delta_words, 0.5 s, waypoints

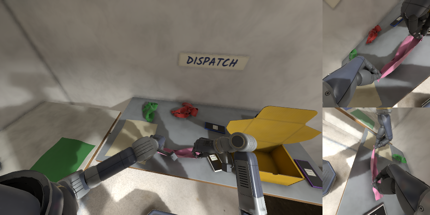R 189 583 271, 0 100 0, -87 0 50, 0, tips 15 48 123, 17 59 124, 7 45 63, -10 43 56, -22 42 51. L -8 581 303, 0 100 0, -34 0 -94, 0, tips 14 -49 123, 22 -50 126, 3 -51 127, -13 -47 122, -28 -49 109. Base. Head 10 42. Camera 685, 0 67 74, 100 0 0

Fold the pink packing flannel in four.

R left 1 up 9 away 1 tipaway 1t507537474i507463477m500500500r499500500l500500500 L up 9 away 1 tipaway 1 open 1t509459473i496526486m503517490r500499500l500499500
